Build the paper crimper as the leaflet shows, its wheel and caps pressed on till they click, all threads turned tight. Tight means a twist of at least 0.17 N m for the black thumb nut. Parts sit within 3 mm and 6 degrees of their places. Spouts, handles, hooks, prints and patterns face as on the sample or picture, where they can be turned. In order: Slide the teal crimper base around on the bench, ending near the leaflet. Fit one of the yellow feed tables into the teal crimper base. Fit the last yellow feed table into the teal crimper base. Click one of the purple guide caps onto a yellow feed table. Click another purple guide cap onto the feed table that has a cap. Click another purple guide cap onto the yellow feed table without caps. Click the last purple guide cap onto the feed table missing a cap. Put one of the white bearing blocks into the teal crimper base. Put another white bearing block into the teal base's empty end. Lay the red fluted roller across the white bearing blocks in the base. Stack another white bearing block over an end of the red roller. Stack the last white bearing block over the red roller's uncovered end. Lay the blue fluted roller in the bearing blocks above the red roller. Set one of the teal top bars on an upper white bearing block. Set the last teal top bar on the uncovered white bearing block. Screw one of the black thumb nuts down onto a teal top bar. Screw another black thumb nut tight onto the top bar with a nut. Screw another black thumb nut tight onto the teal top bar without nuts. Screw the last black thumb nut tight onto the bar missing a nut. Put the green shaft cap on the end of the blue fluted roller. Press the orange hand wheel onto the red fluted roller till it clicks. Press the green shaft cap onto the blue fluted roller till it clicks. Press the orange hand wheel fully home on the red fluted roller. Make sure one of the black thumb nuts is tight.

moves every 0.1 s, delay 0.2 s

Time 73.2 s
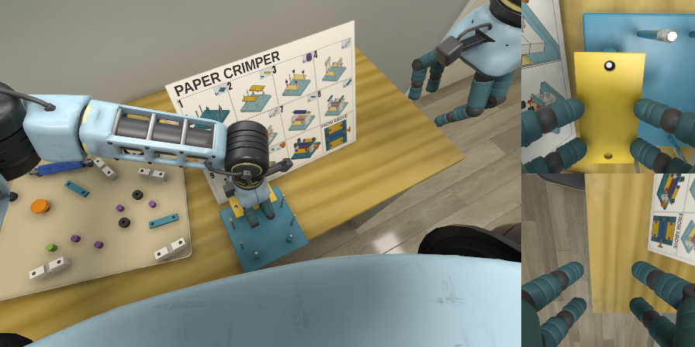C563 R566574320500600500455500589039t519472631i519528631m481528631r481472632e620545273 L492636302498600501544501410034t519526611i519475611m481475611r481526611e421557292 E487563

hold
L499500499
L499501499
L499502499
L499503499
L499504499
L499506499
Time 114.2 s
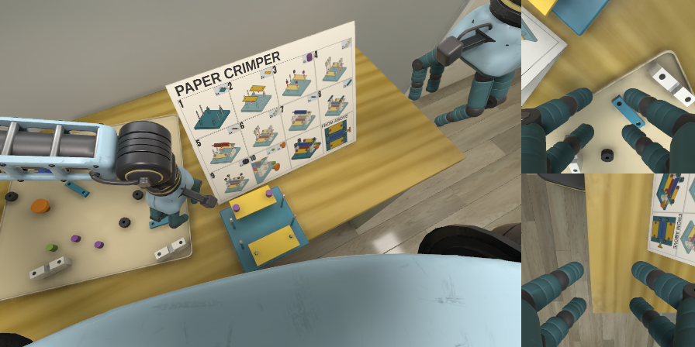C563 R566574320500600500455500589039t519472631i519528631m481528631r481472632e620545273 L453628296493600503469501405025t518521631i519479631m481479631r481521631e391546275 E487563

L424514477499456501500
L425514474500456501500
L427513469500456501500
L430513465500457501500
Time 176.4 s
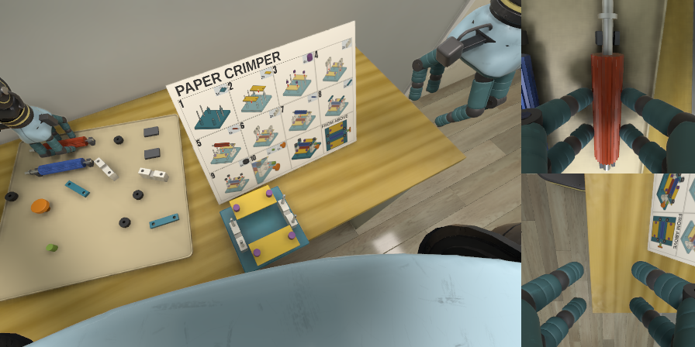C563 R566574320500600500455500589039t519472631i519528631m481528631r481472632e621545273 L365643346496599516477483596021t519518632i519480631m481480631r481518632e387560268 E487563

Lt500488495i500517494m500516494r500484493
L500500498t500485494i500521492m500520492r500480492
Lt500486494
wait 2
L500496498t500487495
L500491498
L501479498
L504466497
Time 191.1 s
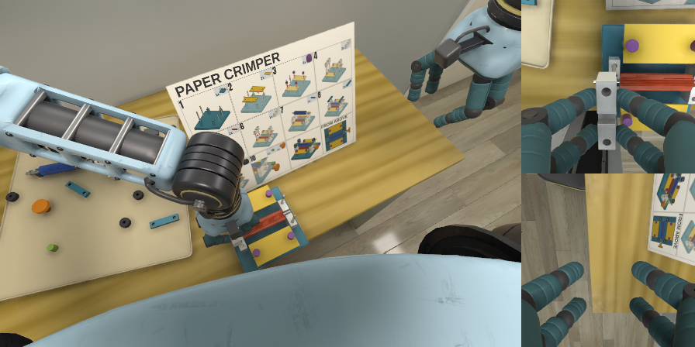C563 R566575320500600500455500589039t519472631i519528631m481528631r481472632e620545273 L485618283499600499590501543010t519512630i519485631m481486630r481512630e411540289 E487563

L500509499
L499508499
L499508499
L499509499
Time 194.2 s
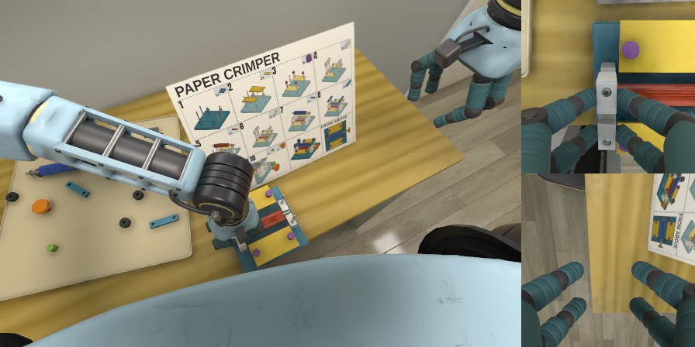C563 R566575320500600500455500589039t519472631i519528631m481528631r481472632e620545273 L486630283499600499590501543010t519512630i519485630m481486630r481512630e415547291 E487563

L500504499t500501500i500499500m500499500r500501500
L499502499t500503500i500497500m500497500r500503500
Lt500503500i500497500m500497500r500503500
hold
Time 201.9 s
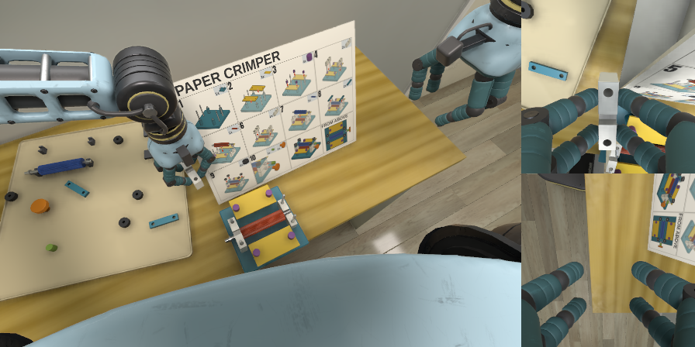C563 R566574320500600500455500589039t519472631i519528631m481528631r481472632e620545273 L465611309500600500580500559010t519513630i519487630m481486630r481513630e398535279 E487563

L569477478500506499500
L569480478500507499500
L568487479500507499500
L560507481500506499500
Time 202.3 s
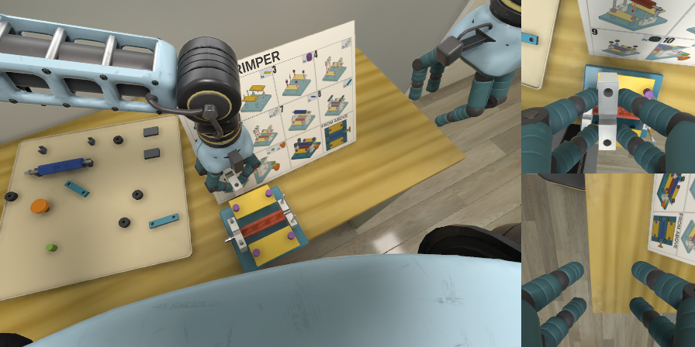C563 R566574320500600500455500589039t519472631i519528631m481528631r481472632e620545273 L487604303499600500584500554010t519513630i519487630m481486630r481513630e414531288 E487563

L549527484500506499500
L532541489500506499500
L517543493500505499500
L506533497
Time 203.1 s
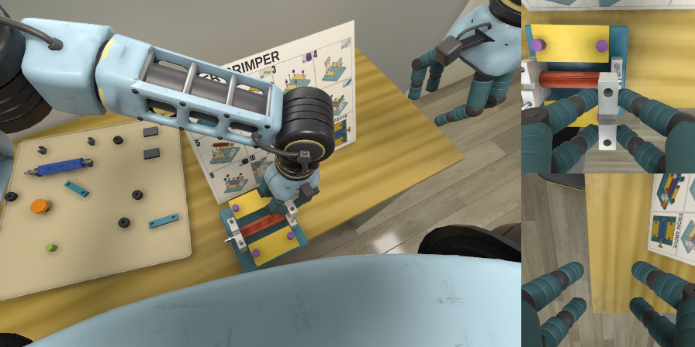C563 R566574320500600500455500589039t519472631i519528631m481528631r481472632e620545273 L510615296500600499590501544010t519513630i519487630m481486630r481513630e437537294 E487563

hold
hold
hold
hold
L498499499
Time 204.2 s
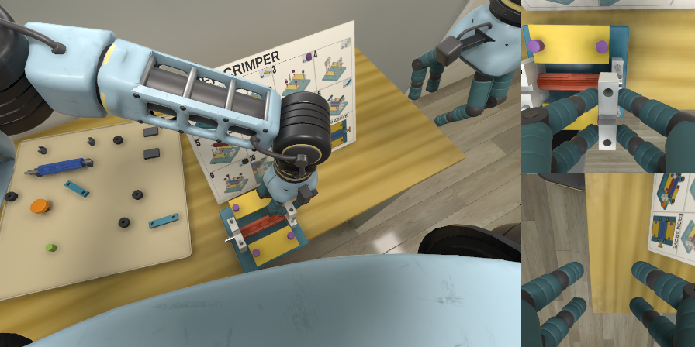C563 R566574320500600500455500589039t519472631i519528631m481528631r481472632e620545273 L510616296500600500590500544010t519513630i519487630m481486630r481513630e437538294 E487563

L506511502
L502511500
L500509499
L499508499
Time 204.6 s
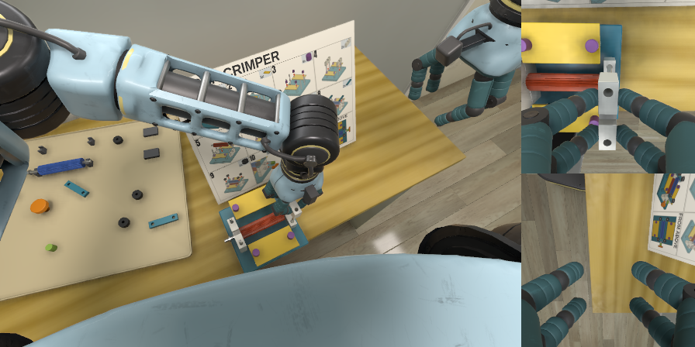C563 R566574320500600500455500589039t519472631i519528631m481528631r481472632e620545273 L513619297500600500590500544010t519513630i519487630m481486630r481513630e440539294 E487563

L499507499
L500508499
L500510499
L499511498
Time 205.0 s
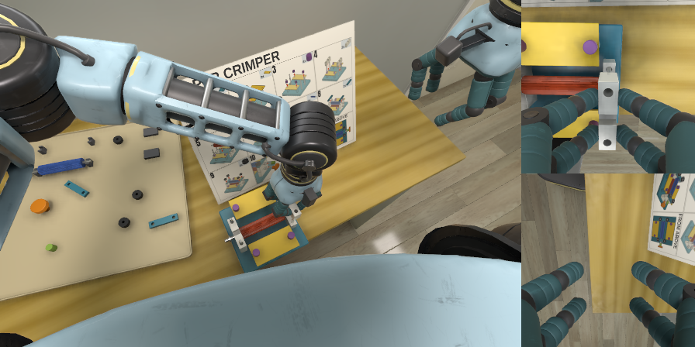C563 R566574320500600500455500589039t519472631i519528631m481528631r481472632e620545273 L513621297500600500590500544010t519513630i519487630m481486630r481513630e441541295 E487563

L499511498
hold
L499504499
hold
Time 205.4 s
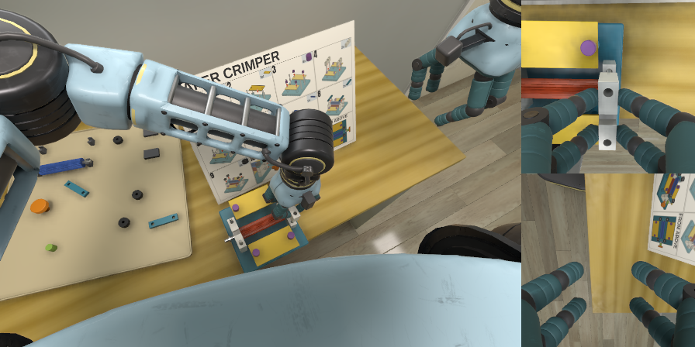C563 R566574320500600500455500589039t519472631i519528631m481528631r481472632e620545273 L513625297500600500590500544010t519513630i519487630m481486630r481513630e441543295 E487563

hold
hold
L500512499
L500522499
L499523499
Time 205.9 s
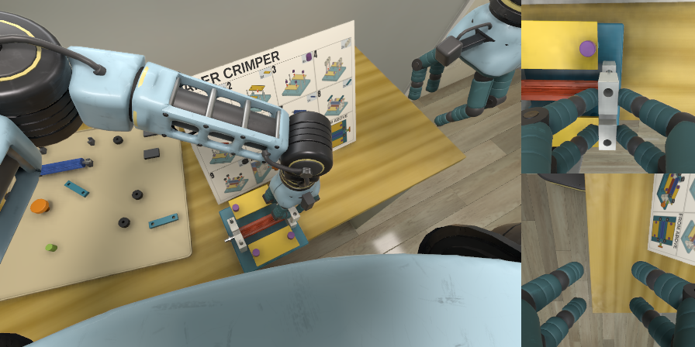C563 R566574320500600500455500589039t519472631i519528631m481528631r481472632e620545273 L513625297500600500590500544010t519513630i519487630m481486630r481513630e441543295 E487563

L499516499t500493497i500513494m500514494r500487494
L499509499t500498499i500504498m500505498r500496498
Lt500501500i500499500m500499500r500501500
L499502498t500503500i500497500m500497500r500503500
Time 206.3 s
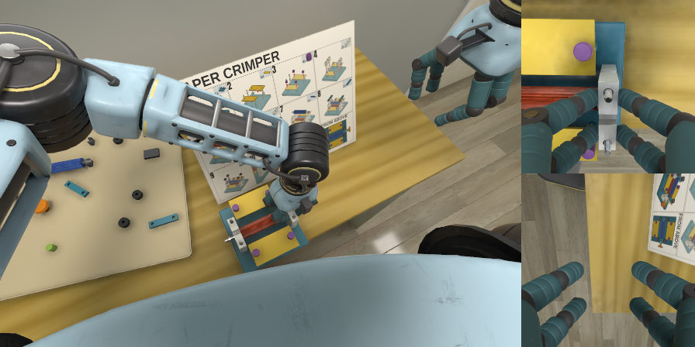C563 R566574320500600500455500589039t519472631i519528631m481528631r481472632e620545273 L513631297500600500590500544010t519513630i519486630m481486630r481513630e443546295 E487563

Lt500502500r500502500
hold
Li500499500r500501500
Lt500501500i500498500m500499500r500502500
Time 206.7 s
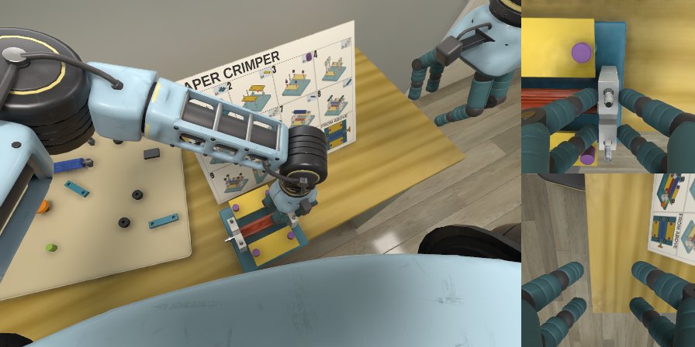C563 R566574320500600500455500589039t519472631i519528631m481528631r481472632e620545273 L513633297500600500590500544016t519516630i519484630m481484630r481516630e443547295 E487563

Lt500502501i500498501m500498501
L499497499t500502501
L499486499500499500500r500501501
L499471499500498500500t500507500i500494500m500493500r500507500
L499453499500494500500t500508500i500492500m500492500r500509500
L498440499500489500500
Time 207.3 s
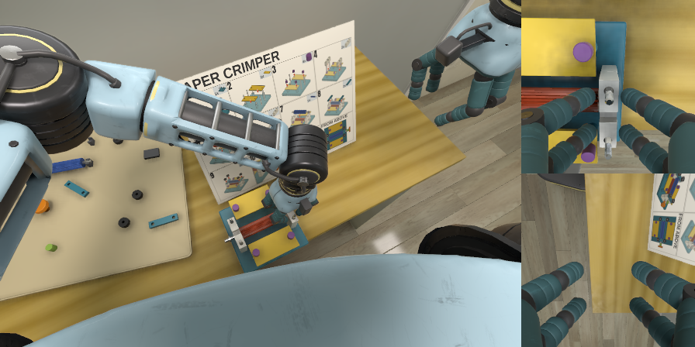C563 R566574320500600500455500589039t519472631i519528631m481528631r481472632e620545273 L513631297500600500590500544021t519518631i519481631m481481631r481518631e443546295 E487563

L490434501500486500500r500504500e483463495
L479436503500484500500e473464493
L461453507500483500500
L445474511500483500500
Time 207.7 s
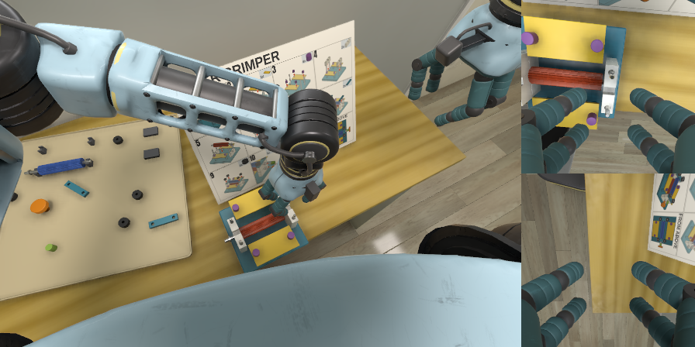C563 R566574320500600500455500589039t519472631i519528631m481528631r481472632e620545273 L512613297500600500584500554036t519526631i519474631m481474631r481526631e439538294 E487563

L434494514500483501500
L429507514499483501500
L427514514499483501500
L427517514499482501500
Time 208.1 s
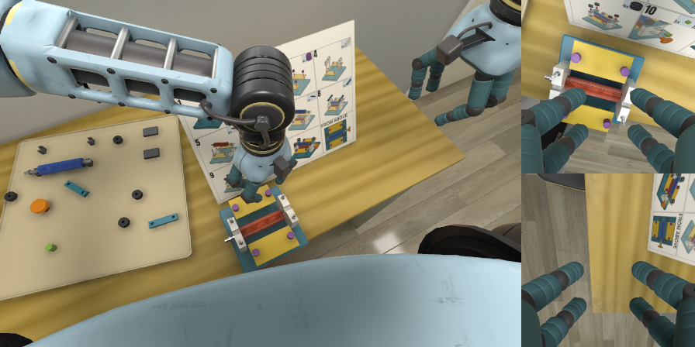C563 R566574320500600500455500589039t519472631i519528631m481528631r481472632e620545273 L496605301501600501573499568036t519526631i519473631m481474631r481526631e424531291 E487563

L427518514500482501500
L427518515500483501500
L427519514500483500500
L427519515500483500500
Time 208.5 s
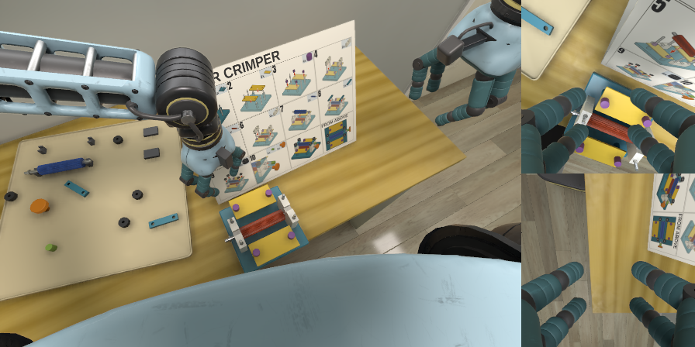C563 R566574320500600500455500589039t519472631i519528631m481528631r481472632e620545273 L474610306500600500560500580036t519526631i519473631m481474631r481526631e406533284 E487563

L426519514500483501500e460509465
L426519514500483501500e465508465
L427519514500483501500
L427519514500483501500
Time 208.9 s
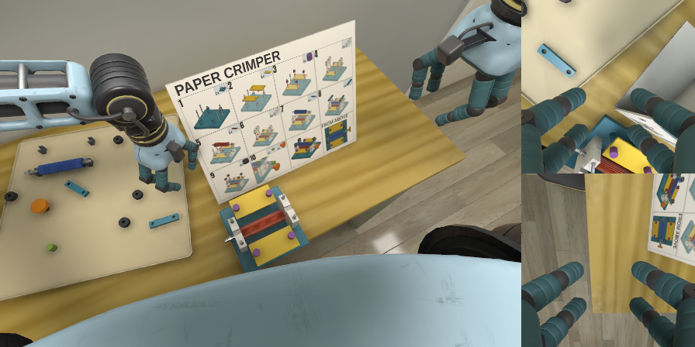C563 R566574320500600500455500589039t519472631i519528631m481528631r481472632e620545273 L455615310501600500546500589036t519526631i519473631m481474631r481526631e391536274 E487563

L427518515500483501500
L427518515500483501500
L427518515500483501500
L427518515500483501500
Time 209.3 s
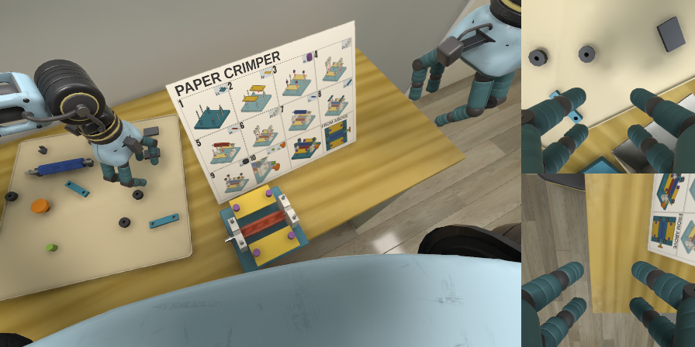C563 R566574320500600500455500589039t519472631i519528631m481528631r481472632e620545273 L430621316501600500527500596036t519526631i519473631m481474631r481526631e382539263 E487563

L427518514501483501500e491509484
L427518515501483501500e494508489
L427518514501483501500e497508495
L427518515500483501500
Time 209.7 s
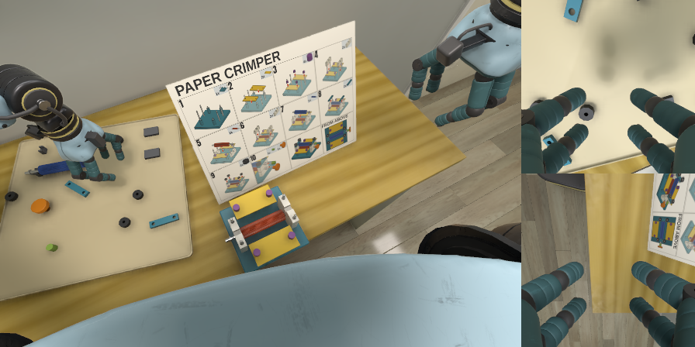C563 R566574320500600500455500589039t519472631i519528631m481528631r481472632e621545273 L408627320501600500510500600036t519526631i519473631m481474631r481526631e378543256 E487563

L427518515500483501500
L429518515500483501500
L437516514501484501500
L447513511501487501500
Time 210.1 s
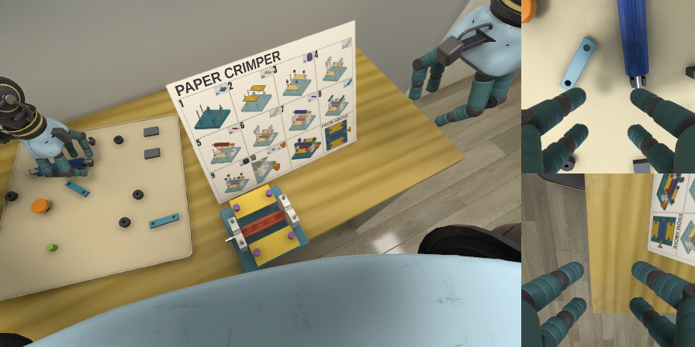C563 R566574320500600500455500589039t519472631i519528631m481528631r481472632e621545273 L386633325501600499491501600036t519526631i519473631m481474631r481526631e378546255 E487563

L464508508501491501500
L479504504
hold
hold
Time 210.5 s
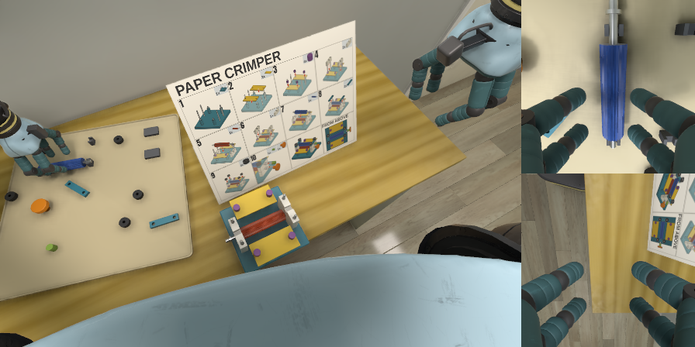C563 R567574320500600500455500589039t519472631i519528631m481528631r481472632e621545273 L370637328501600499478501598036t519526631i519473631m481474631r481526631e380550259 E487563

L499500500
hold
hold
hold
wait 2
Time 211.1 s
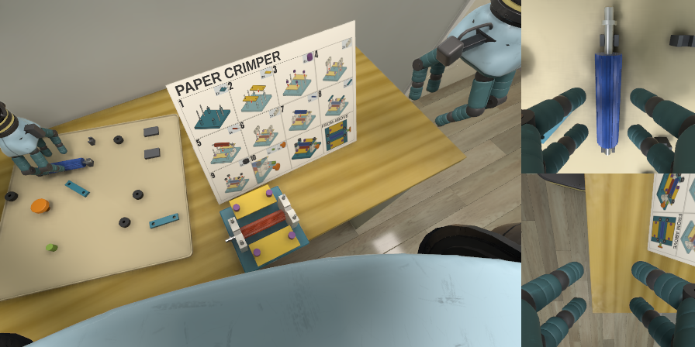C563 R566574320500600500455500589039t519472631i519528631m481528631r481472632e621545273 L368637329500600500477500597036t519526631i519473631m481474631r481526631e380551260 E487563

L501499499
L502499499
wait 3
L500506499
L500512499
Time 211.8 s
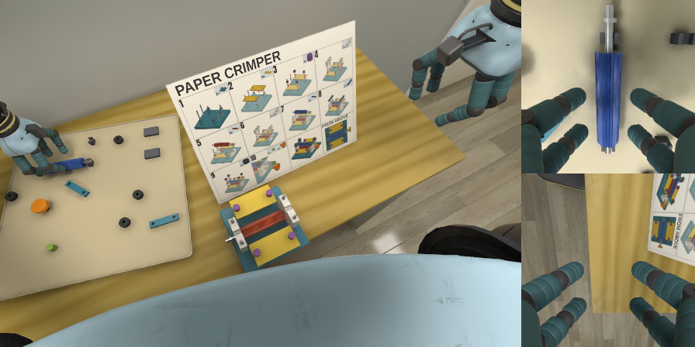C563 R566574320500600500455500589039t519472631i519528631m481528631r481472632e621545273 L369637329500600500477500597036t519526631i519473631m481474631r481526631e380551260 E487563

L501516499
L501516499
L501513499
L500509498t500495500i500505500m500505500r500496500
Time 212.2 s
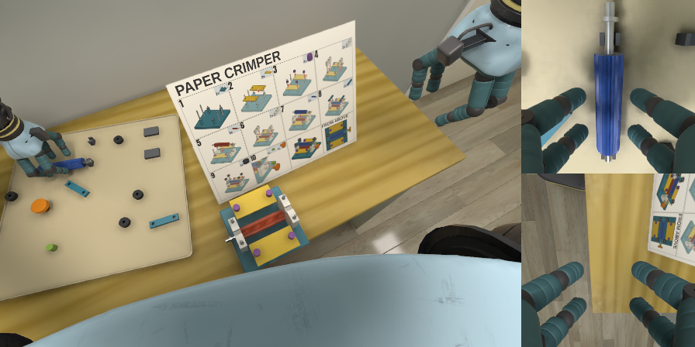C563 R566574320500600500455500589039t519472631i519528631m481528631r481472632e621545273 L369640329501600500477500597036t519526631i519473631m481474631r481526631e381552261 E487563

L500505499
L500502499t500495500i500505500m500505500r500496500
L500501499t500495500i500505500m500505500r500496500
Lt500495500i500505500m500505500r500496500
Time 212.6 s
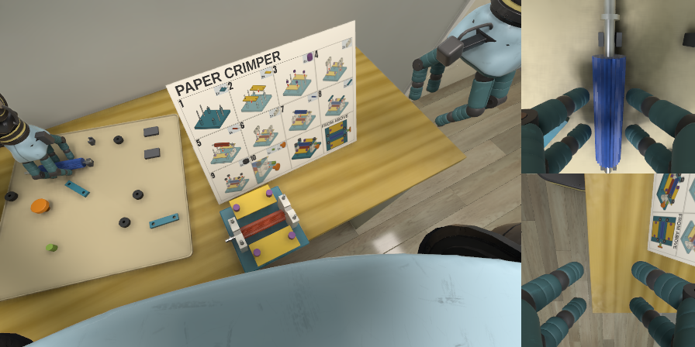C563 R566574320500600500455500589039t519472631i519528631m481528631r481472632e621545273 L369644329500600500477500597028t519522631i519477631m481477631r481523631e381554261 E487563

Lt500498500i500505500m500505500r500496500
Lt500501500i500501500m500500499r500496500
Lt500496499i500505498m500504498r500497499
Lt500491497i500512496m500512496r500490497
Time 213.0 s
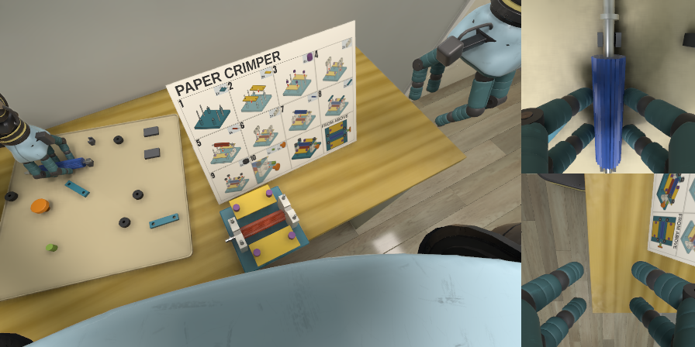C563 R566574320500600500455500589039t519472631i519528631m481528631r481472632e621545273 L369644329500600500477500597023t519520631i519481632m481481631r481520631e381554262 E487563

Lt500486495i500519492m500519493r500483493
Lt500486495i500520492m500520493r500481493
hold
Lr500482493
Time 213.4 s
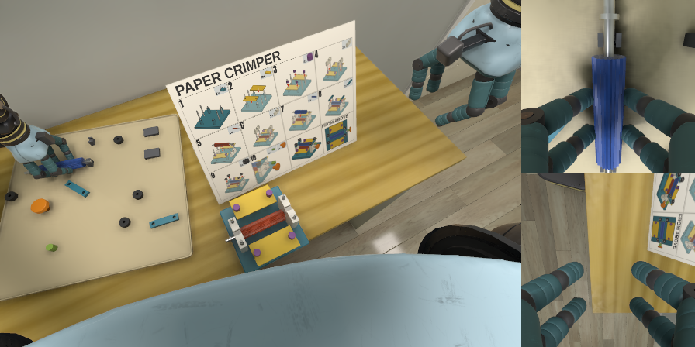C563 R566574320500600500455500589039t519472631i519528631m481528631r481472632e621545273 L369644329500600500477500597020t519518631i519482631m481482631r481519631e381554262 E487563

hold
L501496499
L501491499
L502480498
L506469497500499500500
L521462493500498500500
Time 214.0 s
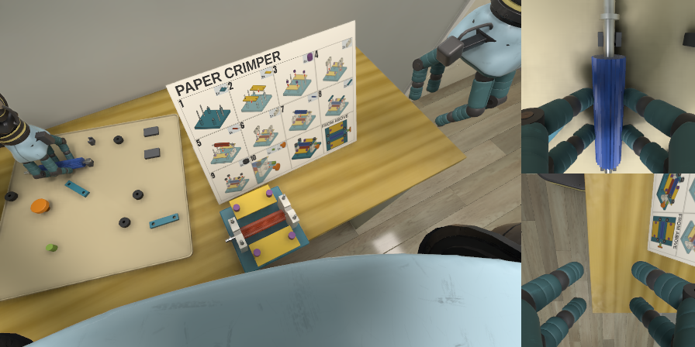C563 R567574320500600500455500589039t519472631i519528631m481528631r481472632e621545273 L369643329501600500477500597020t519518631i519482631m481482631r481519631e381554261 E487563

L538460488e491475482
L553467483500497500500
L563475480500497500500
L568484477500497500500
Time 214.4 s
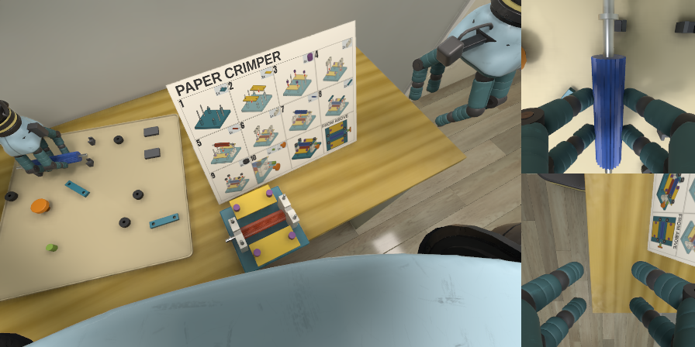C563 R567574320500600500455500589039t519472631i519528631m481528631r481472632e621545273 L374634328500600500476500597020t519518631i519482631m481482631r481519631e379548257 E487563

L571487477500497500500
L572489477500497499500
L572490477499497499500
L572490477499497499500e506492512
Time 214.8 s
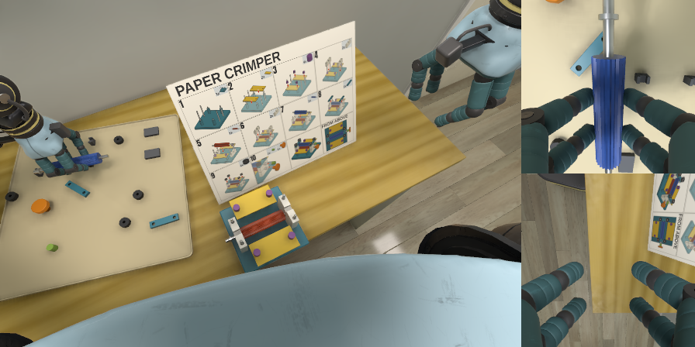C563 R566574320500600500455500589039t519472631i519528631m481528631r481472632e621545273 L390628323499600501473499596020t519518631i519482631m481482631r481519631e376544252 E487563

L572490477499497499500e510491519
L572491477500497499500e513490523
L572490477500497499500
L572491476500497499500
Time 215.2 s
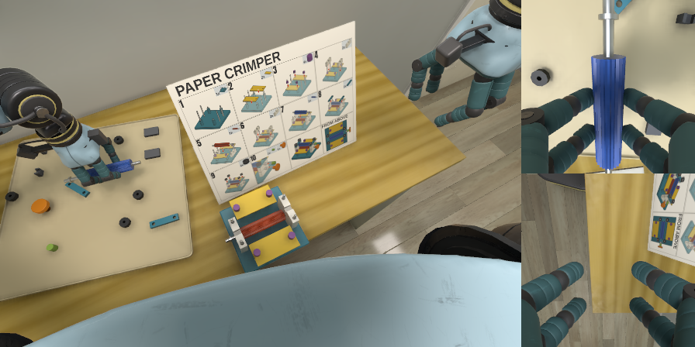C563 R566574320500600500455500589039t519472631i519528631m481528631r481472632e621545273 L415624315499600500469500595020t519518631i519482631m481482631r481519631e378542255 E487563

L572490476499497499500
L572491476499497499500
L572491476499497499500
L572491477500497499500e539492541
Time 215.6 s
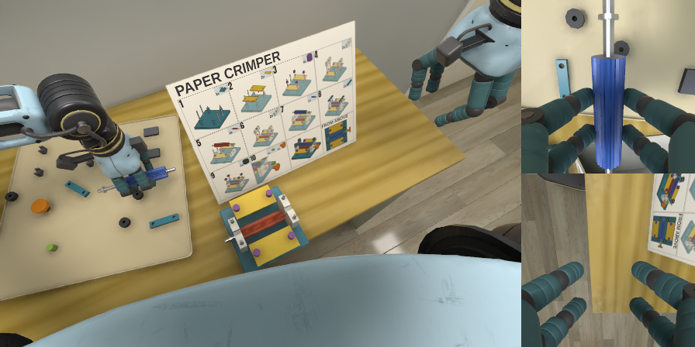C563 R566574320500600500455500589039t519472631i519528631m481528631r481472632e620545273 L437621309499600501466499594020t519518631i519482631m481483631r481519631e382539263 E487563

L572490477500497499500
L572490476500497499500
L572490476500497499500
L572491476500497499500
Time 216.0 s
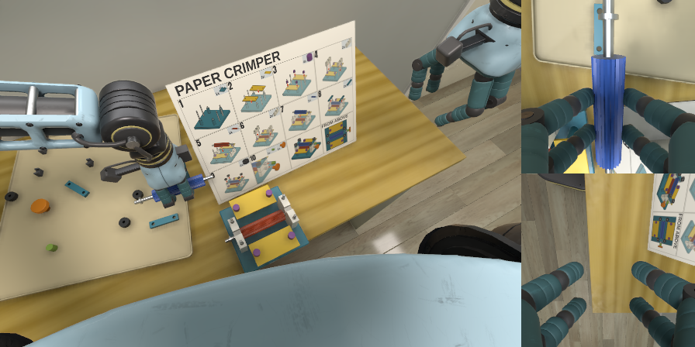C563 R566574320500600500455500589039t519472631i519528631m481528631r481472632e620545273 L459619303499600500463499593020t519518631i519482631m481483631r481519631e393536275 E487563

L571493476500497499500
L570502477499497499500
L566512478499497499500
L550524482499497499500
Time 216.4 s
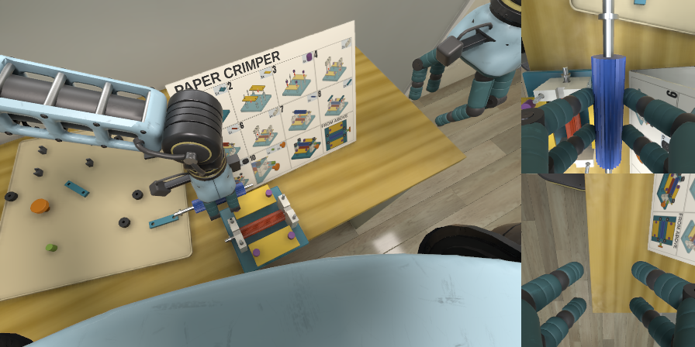C563 R566574320500600500455500589039t519472631i519528631m481528631r481472632e620545273 L480616296499600501460499592020t519518631i519482631m481483631r481519631e410535287 E487563

L533530488500497498500
L516526493
L507518496
hold
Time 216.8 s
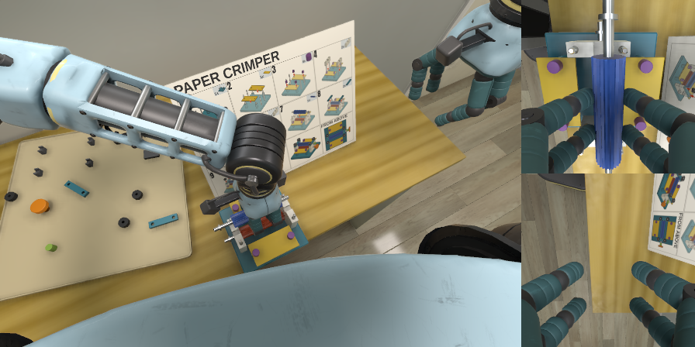C563 R566574320500600500455500589039t519472631i519528631m481528631r481472632e620545273 L497621291499600500457500590020t519518631i519482631m481483631r481519631e426539293 E487563

hold
hold
hold
hold
